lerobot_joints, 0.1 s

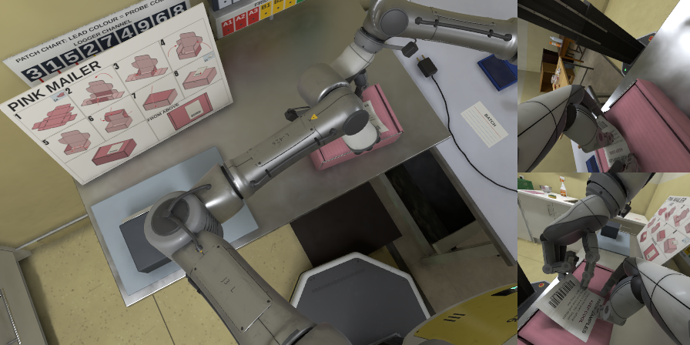R joints 58 34 -60 84 103 -74 -35, 572 -46 87, -37 -6 -93, -5 100 -4, 10, tips 15 32 134, 17 69 135, 7 47 80, -11 43 71. L joints 52 33 -61 110 86 -72 -104, 507 -41 96, 33 -46 -83, 94 22 25, 9, tips 16 -32 134, 16 -69 135, 7 -47 80, -11 -44 71. Torso joints 884. Base. Camera 260 298 975, 26 -10 -96, -37 -93 0
{"right_j1.pos": 57.9, "right_j2.pos": 33.5, "right_j3.pos": -59.5, "right_j4.pos": 83.6, "right_j5.pos": 103.4, "right_j6.pos": -73.9, "right_j7.pos": -34.7, "right_grip.pos": 10, "right_thumb_x.pos": 15.5, "right_thumb_y.pos": 32.0, "right_thumb_z.pos": 134.2, "right_index_x.pos": 16.6, "right_index_y.pos": 69.3, "right_index_z.pos": 135.1, "right_middle_x.pos": 6.8, "right_middle_y.pos": 47.4, "right_middle_z.pos": 80.1, "right_ring_x.pos": -10.6, "right_ring_y.pos": 43.0, "right_ring_z.pos": 70.9, "left_j1.pos": 52.3, "left_j2.pos": 32.7, "left_j3.pos": -61.4, "left_j4.pos": 110.5, "left_j5.pos": 86.3, "left_j6.pos": -71.9, "left_j7.pos": -103.8, "left_grip.pos": 9, "left_thumb_x.pos": 15.5, "left_thumb_y.pos": -32.4, "left_thumb_z.pos": 134.3, "left_index_x.pos": 16.5, "left_index_y.pos": -68.6, "left_index_z.pos": 135.1, "left_middle_x.pos": 7.0, "left_middle_y.pos": -46.8, "left_middle_z.pos": 80.0, "left_ring_x.pos": -10.7, "left_ring_y.pos": -43.8, "left_ring_z.pos": 71.1, "t1.pos": 883.6, "forward.pos": 0.0, "left.pos": 0.0, "turn_left.pos": 0.0}

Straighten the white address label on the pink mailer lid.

{"right_j1.pos": 58.9, "right_j2.pos": 35.4, "right_j3.pos": -60.2, "right_j4.pos": 86.2, "right_j5.pos": 104.1, "right_j6.pos": -72.6, "right_j7.pos": -32.5, "right_grip.pos": 17, "right_thumb_x.pos": 15.5, "right_thumb_y.pos": 29.2, "right_thumb_z.pos": 135.0, "right_index_x.pos": 14.0, "right_index_y.pos": 78.7, "right_index_z.pos": 136.5, "right_middle_x.pos": 6.8, "right_middle_y.pos": 47.6, "right_middle_z.pos": 79.3, "right_ring_x.pos": -10.6, "right_ring_y.pos": 43.0, "right_ring_z.pos": 71.0, "left_j1.pos": 53.3, "left_j2.pos": 32.5, "left_j3.pos": -63.1, "left_j4.pos": 112.7, "left_j5.pos": 82.6, "left_j6.pos": -72.6, "left_j7.pos": -101.5, "left_grip.pos": 4, "left_thumb_x.pos": 16.6, "left_thumb_y.pos": -37.4, "left_thumb_z.pos": 134.4, "left_index_x.pos": 16.5, "left_index_y.pos": -64.6, "left_index_z.pos": 135.2, "left_middle_x.pos": 6.9, "left_middle_y.pos": -46.1, "left_middle_z.pos": 79.1, "left_ring_x.pos": -10.7, "left_ring_y.pos": -43.8, "left_ring_z.pos": 71.2, "t1.pos": 882.2, "forward.pos": 0.1, "left.pos": 0.0, "turn_left.pos": 0.0}
